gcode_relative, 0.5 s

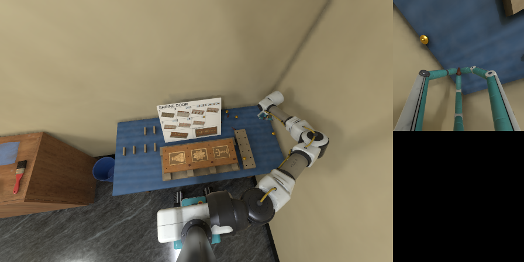R 599 -603 64, 11 -18 -98, 86 51 0, 9, tips 0 -11 199, 10 6 199, -9 5 199. Base. Camera 41 -20 1156, 43 -5 -90, -13 -99 -1

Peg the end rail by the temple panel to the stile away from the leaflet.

G91 G1 X-60.6 Y93.6 Z37.1 A0.3 B0.2 C0.0 S0.0
